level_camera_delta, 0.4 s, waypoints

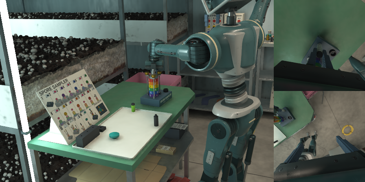R 454 337 2135, 0 100 0, 72 0 70, 110. L 79 665 2081, -1 100 0, 98 1 -18, 19. Base. Camera 1653, -2 34 94, 100 6 0

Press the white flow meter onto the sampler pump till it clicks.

R500500500 L500507500500501500481 B500500500
